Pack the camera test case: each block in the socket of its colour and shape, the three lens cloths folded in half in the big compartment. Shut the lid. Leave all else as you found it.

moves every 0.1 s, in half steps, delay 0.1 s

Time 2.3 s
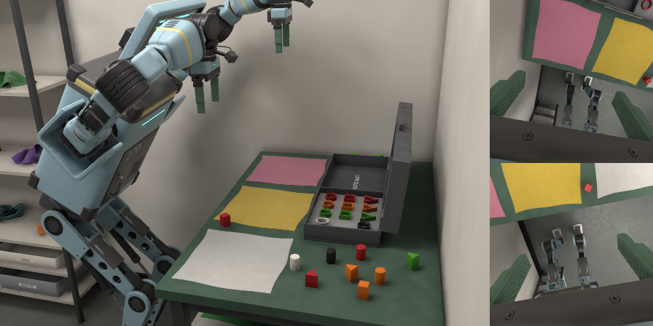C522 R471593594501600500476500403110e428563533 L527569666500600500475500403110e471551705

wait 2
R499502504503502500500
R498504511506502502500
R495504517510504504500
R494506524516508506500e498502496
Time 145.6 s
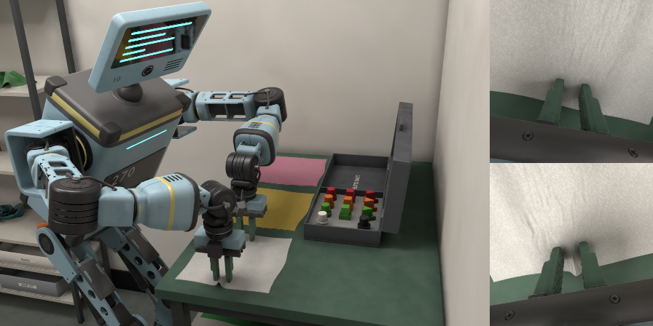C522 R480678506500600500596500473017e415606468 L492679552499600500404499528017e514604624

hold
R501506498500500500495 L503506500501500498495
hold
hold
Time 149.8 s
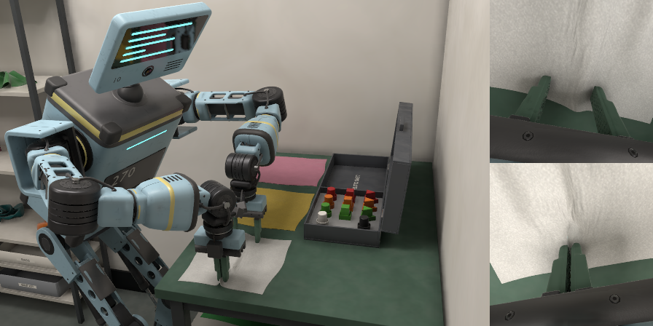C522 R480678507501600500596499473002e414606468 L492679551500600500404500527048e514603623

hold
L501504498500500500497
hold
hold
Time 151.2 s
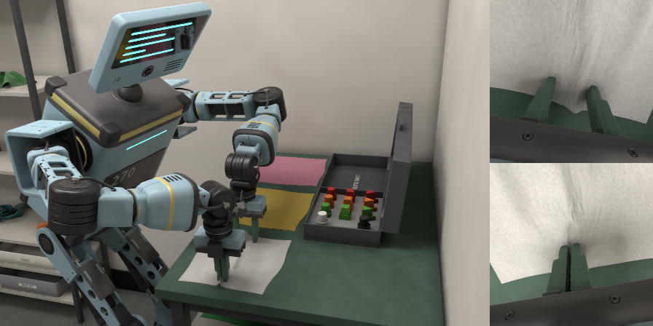C522 R480678507501600500596499473002e414606468 L492679551500600500404499527040e514603623

hold
hold
hold
L503504500500500500497
hold
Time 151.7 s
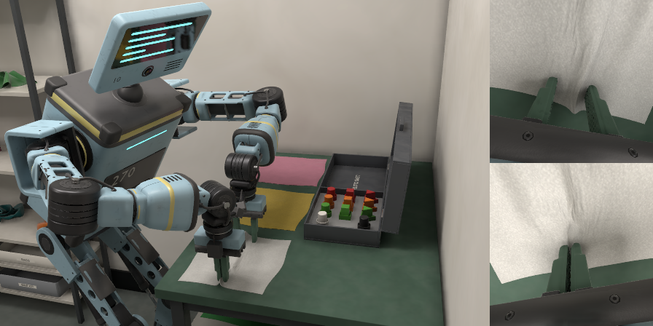C522 R480678507501600500596499473002e414606468 L492679551500600500404500527034e514603623

hold
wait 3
L504504498501500498495
hold
hold
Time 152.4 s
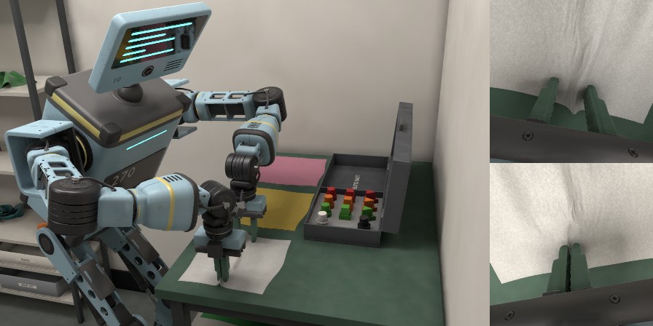C522 R480678507501600500596499473002e414606468 L492679551500600500404499527029e514603622

L501504498
L501504498498500499495
hold
hold
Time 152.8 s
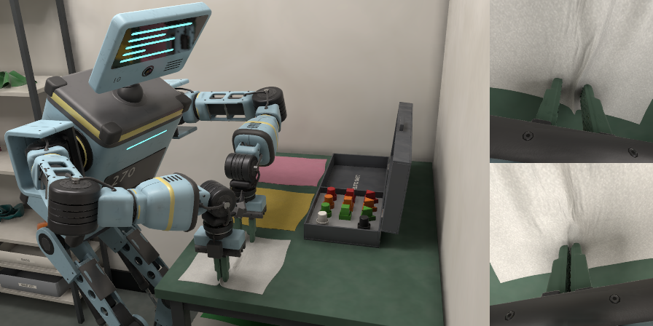C522 R480678507501600500596499473002e414606468 L492679551500600500404500527025e514603623

hold
L503504500500500500496
hold
hold
hold
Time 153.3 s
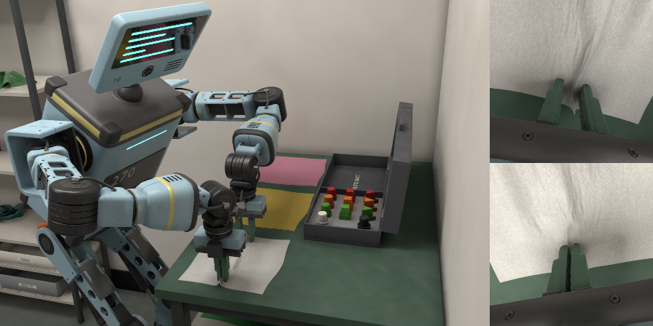C522 R480678507501600500596499473002e414606468 L492679551499600500404499527021e514603623

L503504500500500500496
hold
hold
hold
L503504500500500497495
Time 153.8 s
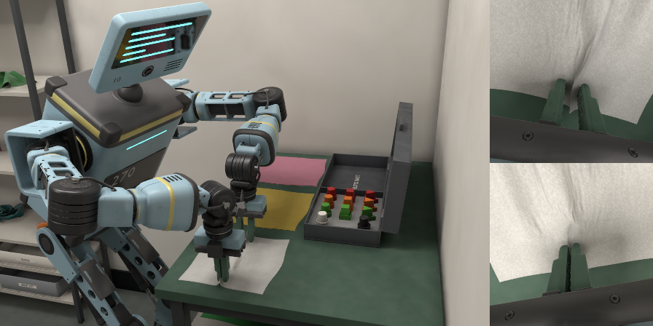C522 R480678507501600500596499473002e414606468 L492679551499600500404499527017e514604623

hold
L501504498500500500500
hold
L503504500500500500496
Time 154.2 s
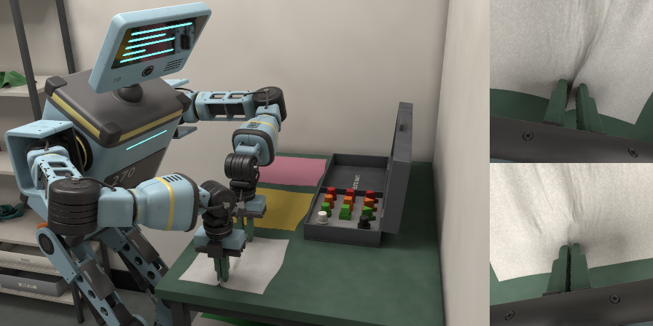C522 R480678507501600500596499473002e414606468 L492679551500600500404500527013e514603623

hold
hold
hold
L504504498500500500497
hold
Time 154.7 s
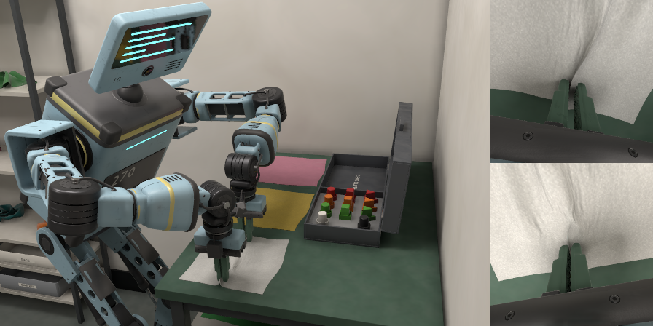C522 R480678507501600500596499473002e414606468 L492679551499600500404499527003e514604623

L503504500498500499504
hold
L503504500500500500495
hold
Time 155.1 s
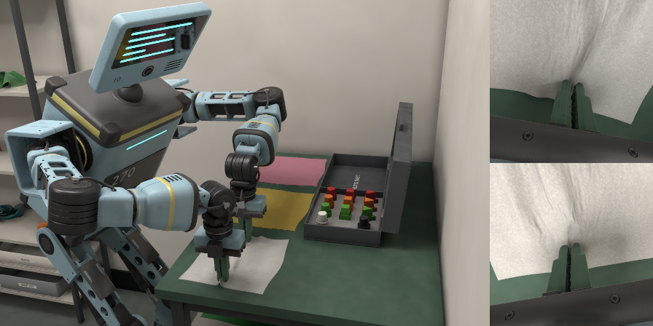C522 R480678507501600500596499473002e414606468 L492679551500600500404500527004e514604623

hold
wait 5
L501500498
L503498500501500498510
L504496498500500500508
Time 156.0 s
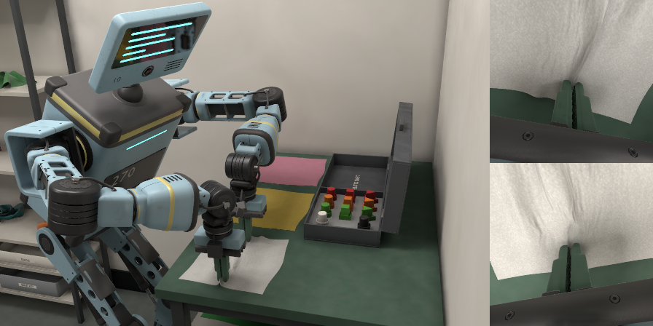C522 R480678507501600500596499473002e414606468 L492678551500600500404500527002e514604623

L503494497500500500517
L504494498
L507494498500500500525
L510496498
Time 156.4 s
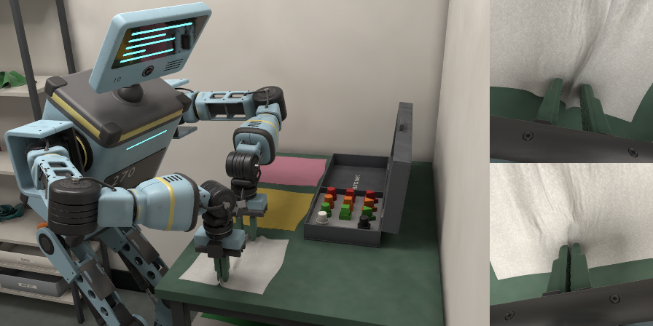C522 R480678507501600500596499473002e414606468 L493677551500600500404500527031e514603623

L508498497500500500509
L508500497
hold
L503500500
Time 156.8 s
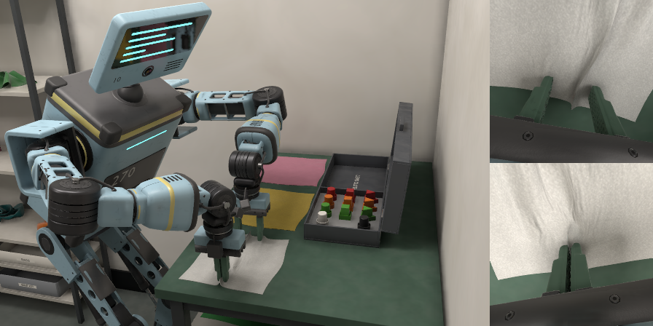C522 R480678507501600500596499473002e414606468 L495677551500600500404500527046e514603623

hold
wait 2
L501494498
L501488498500500500508
L504486498
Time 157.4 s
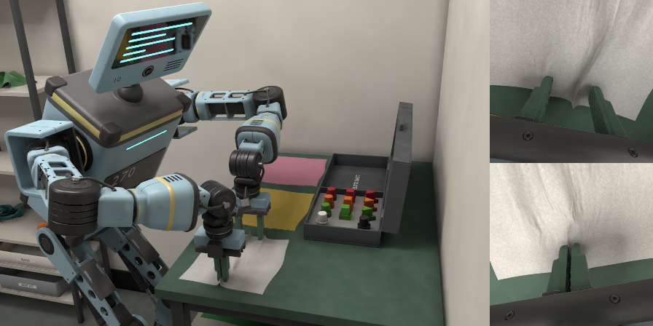C522 R480678507501600500596499473002e414606468 L495675551500600500404500527047e514602623

L507488498500500500523
L513492498
L514498496500500500505
L511504496
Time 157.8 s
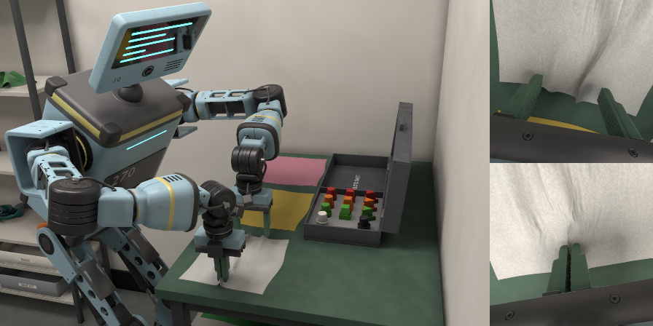C522 R480678507501600500596499473002e414606468 L497673550500600500404500527074e514602624

L505508497
L504510498
L501514498
L500516500
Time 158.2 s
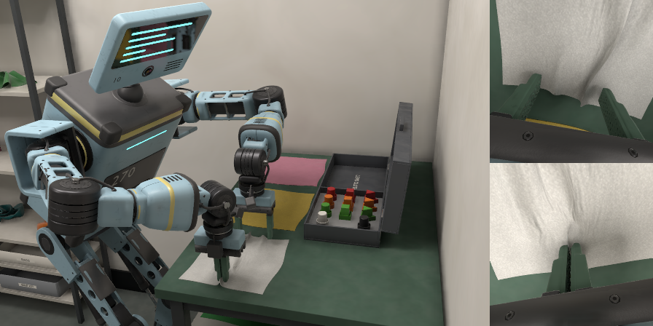C522 R480678507501600500596499473002e414606468 L498675550500600500404500527074e514603623

L500514500
L500512500
L500510500
L500508500
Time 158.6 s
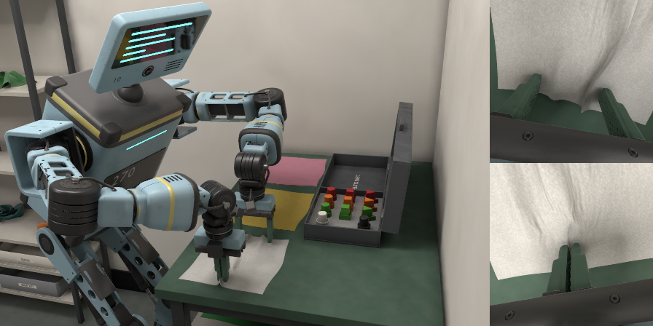C522 R480678507501600500596499473002e414606468 L498678550500600500404500527074e514605623

L501506498
L501504498
L501504498500500500505
hold
hold
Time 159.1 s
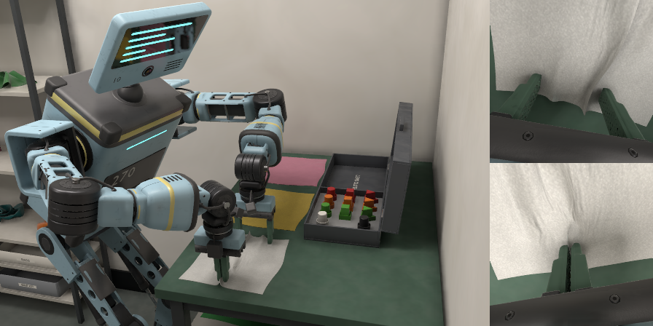C522 R480678507501600500596499473002e414606468 L498679550500600500404500527074e514605623

hold
L498504499500500500506
hold
L497504500500500500505
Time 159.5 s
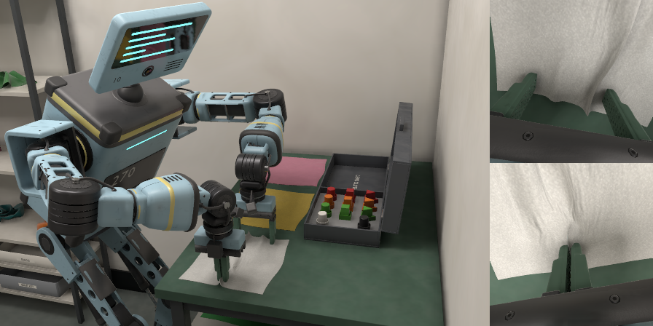C522 R480678507501600500596499473002e414606468 L499679550500600500404500527084e514605623

hold
L499504502500500500506
hold
L500504500500500500505
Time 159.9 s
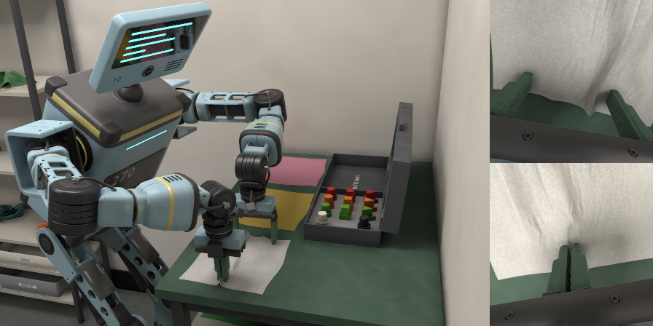C522 R480678507501600500596499473002e414606468 L498679550499600500404499527094e514605623

hold
L499504502501500498505
hold
L498504499500500500507
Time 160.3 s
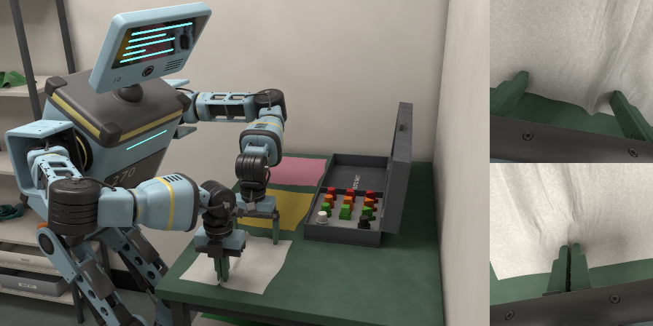C522 R480678507501600500596499473002e414606468 L498678550500600500404500527103e514605623

hold
hold
hold
L497498500
L497494500498500499490
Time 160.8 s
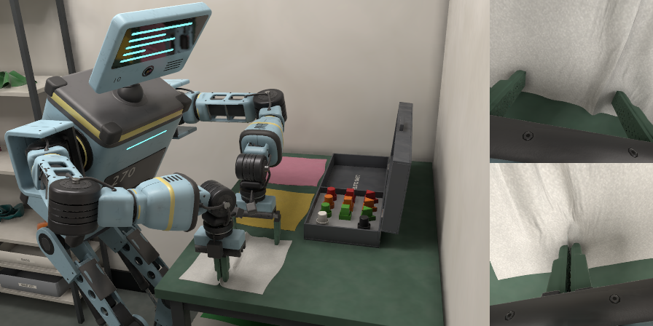C522 R480678507501600500596499473002e414606468 L498679550499600500404499527110e514605623

L500488500498500499490e498482499
L497484500500500500475e498484499
L493484499
L492490501500500500463
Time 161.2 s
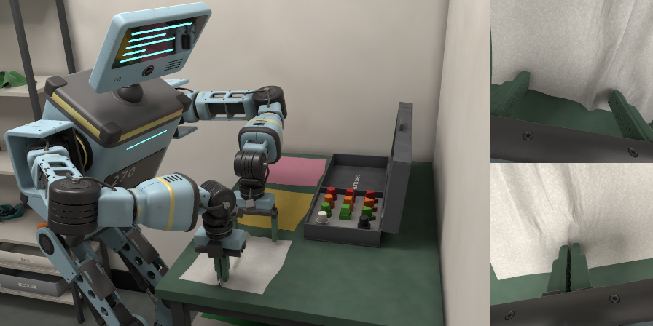C522 R480678507501600500596499473002e414606468 L497676550500600500404500527092e514602623

L493494499
L493498499500500500472
L493500499
hold
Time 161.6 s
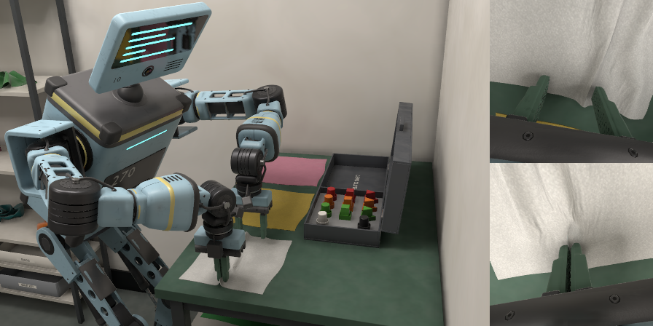C522 R480678507501600500596499473002e414606468 L496675550500600500404500527048e514602623

L497504500
L500506500
L500508500
L500510500
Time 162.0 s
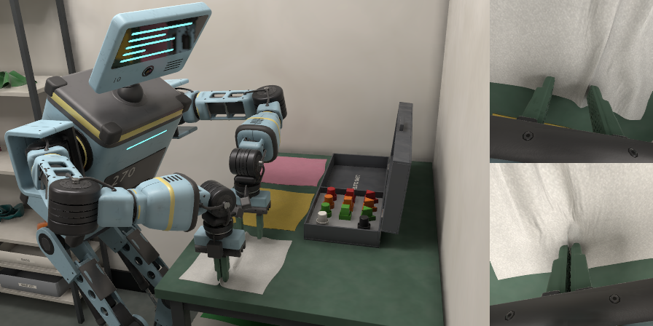C522 R480678507501600500596499473002e414606468 L495675550500600500404500527043e514602623

L500512500
L501512498
L501510498
L500508500
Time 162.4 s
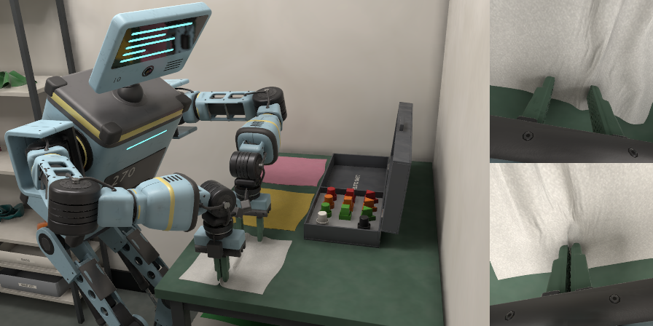C522 R480678507501600500596499473002e414606468 L495678550500600500404500527043e514604623

L500506500
L500506500
L501504498
L501504498500500500495
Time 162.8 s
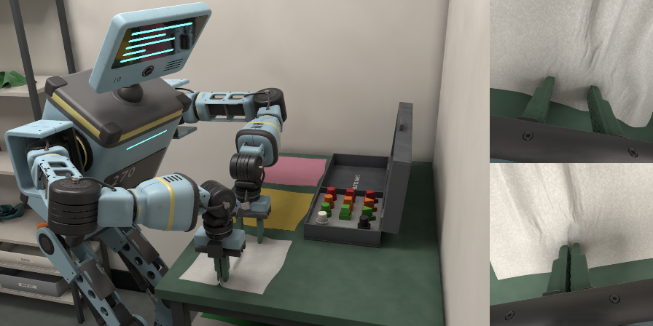C522 R480678507501600500596499473002e414606468 L495679550500600500404500527042e514604623

hold
hold
hold
L501504498501500498497
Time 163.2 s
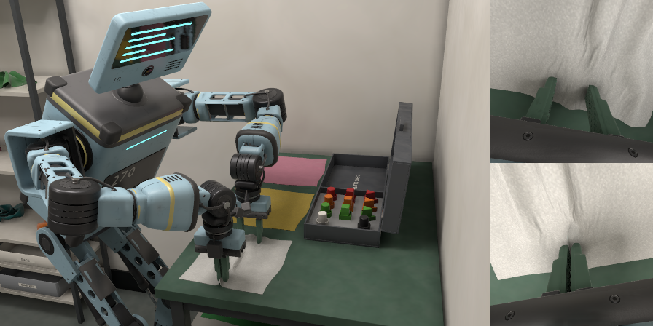C522 R480678507501600500596499473002e414606468 L495679550500600500404500527038e514604623

hold
hold
L501504498500500500497
hold
